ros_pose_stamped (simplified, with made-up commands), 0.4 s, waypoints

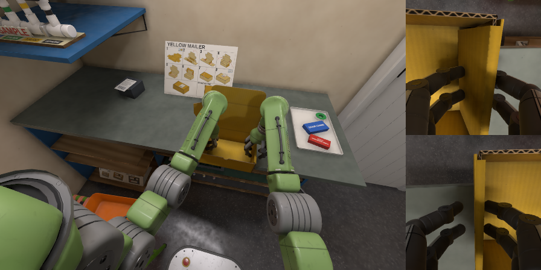R 566 -105 850, 0 1 -100, -2 100 1, 26, tips 18 -21 146, 18 21 146, -18 22 146, -18 -20 147. L 563 125 838, 0 14 -99, -2 99 14, 19, tips 19 17 145, 18 -18 144, -18 -18 144, -18 17 145. Base. Head 14 50. Camera 109 19 1463, 62 15 -77, 24 -97 0
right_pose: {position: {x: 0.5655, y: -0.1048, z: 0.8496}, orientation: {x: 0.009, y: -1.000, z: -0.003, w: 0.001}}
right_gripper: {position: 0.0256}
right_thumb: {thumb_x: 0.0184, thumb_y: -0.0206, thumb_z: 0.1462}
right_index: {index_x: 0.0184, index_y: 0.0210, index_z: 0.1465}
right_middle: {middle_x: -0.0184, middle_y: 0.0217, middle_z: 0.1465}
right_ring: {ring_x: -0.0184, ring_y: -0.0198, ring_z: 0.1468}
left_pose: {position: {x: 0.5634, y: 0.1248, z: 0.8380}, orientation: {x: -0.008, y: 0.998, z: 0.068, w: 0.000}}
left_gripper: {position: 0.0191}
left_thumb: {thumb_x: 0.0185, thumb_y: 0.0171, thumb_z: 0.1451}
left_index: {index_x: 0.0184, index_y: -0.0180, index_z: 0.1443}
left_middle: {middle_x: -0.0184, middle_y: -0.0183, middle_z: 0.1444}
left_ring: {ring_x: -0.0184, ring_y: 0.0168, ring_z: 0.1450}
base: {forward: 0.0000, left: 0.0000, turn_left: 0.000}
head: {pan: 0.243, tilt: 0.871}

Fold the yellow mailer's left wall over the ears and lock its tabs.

right_pose: {position: {x: 0.5655, y: -0.1065, z: 0.8501}, orientation: {x: 0.009, y: -1.000, z: -0.002, w: 0.002}}
right_gripper: {position: 0.0166}
right_thumb: {thumb_x: 0.0184, thumb_y: -0.0141, thumb_z: 0.1461}
right_index: {index_x: 0.0184, index_y: 0.0198, index_z: 0.1467}
right_middle: {middle_x: -0.0184, middle_y: 0.0138, middle_z: 0.1465}
right_ring: {ring_x: -0.0184, ring_y: -0.0119, ring_z: 0.1468}
left_pose: {position: {x: 0.5633, y: 0.1243, z: 0.8372}, orientation: {x: -0.008, y: 0.997, z: 0.070, w: 0.001}}
left_gripper: {position: 0.0000}
left_thumb: {thumb_x: 0.0185, thumb_y: 0.0010, thumb_z: 0.1389}
left_index: {index_x: 0.0184, index_y: 0.0024, index_z: 0.1363}
left_middle: {middle_x: -0.0184, middle_y: 0.0000, middle_z: 0.1373}
left_ring: {ring_x: -0.0184, ring_y: -0.0053, ring_z: 0.1347}
base: {forward: 0.0000, left: -0.0001, turn_left: 0.000}
head: {pan: 0.241, tilt: 0.870}
